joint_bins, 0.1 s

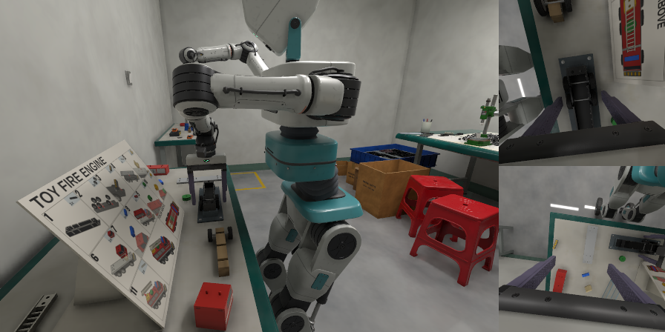R joints -17 132 23 104 -51 81 -154, 406 -350 287, 0 0 -100, 0 100 0, 128. L joints 95 7 -112 103 -90 69 6, 354 -20 31, 0 0 -100, 100 1 0, 96. Torso joints 357. Base. Camera 339 745 395, -16 -94 -30, -98 17 -1

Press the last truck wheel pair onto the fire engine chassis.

128 128 128 128 128 128 128 255 132 131 131 132 131 131 128 191 128 128 128 128
